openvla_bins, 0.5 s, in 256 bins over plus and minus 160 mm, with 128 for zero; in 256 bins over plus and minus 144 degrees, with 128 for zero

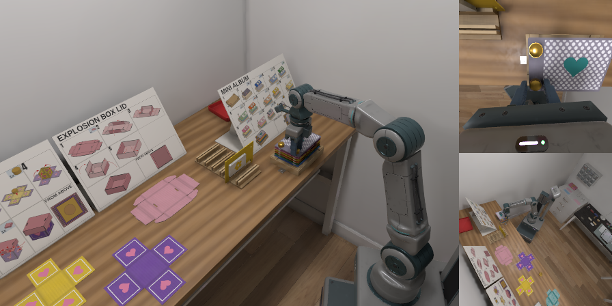R 248 -14 1292, 4 77 63, 59 -53 61, 34. Base. Camera 924, -5 -77 -63

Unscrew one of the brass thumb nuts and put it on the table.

128 128 128 126 89 96 41 128 128 128
